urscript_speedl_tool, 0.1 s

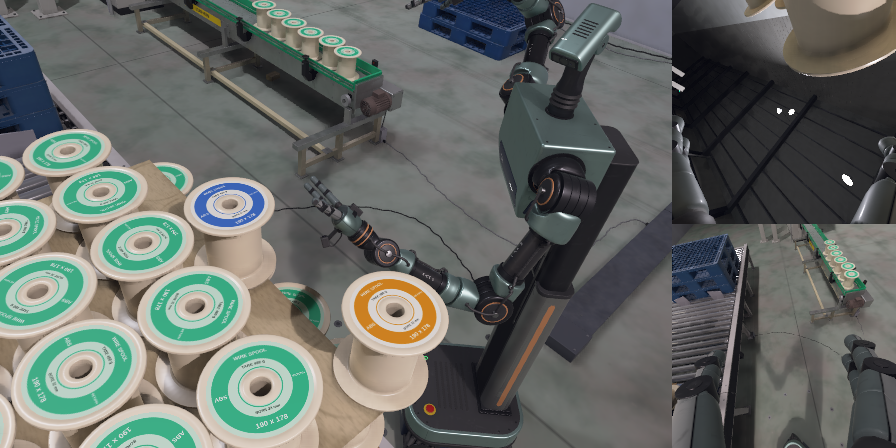R 321 537 1651, -50 63 59, 80 9 59, 126, tips 0 -75 146, 12 74 147, -12 74 147. L -18 712 909, -77 -60 24, 7 -45 -89, 126, tips 0 102 126, 12 -102 129, -12 -102 129. Camera 2112, 4 67 74, 100 -6 0

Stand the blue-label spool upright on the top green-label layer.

speedl(in_tool([0.000, 0.000, 0.000, 0.00, 0.00, 0.00]), a=5) # right
rq_move(0) # right
set_thumb([0.000, 0.000, 0.000]) # right
set_index([0.000, 0.000, 0.000]) # right
set_middle([0.000, 0.000, 0.000]) # right
speedl(in_tool([0.127, 0.085, 0.026, -0.69, 1.14, -0.57]), a=5) # left
rq_move(0) # left
set_thumb([0.000, 0.000, 0.000]) # left
set_index([0.000, 0.000, 0.000]) # left
set_middle([0.000, 0.000, 0.000]) # left
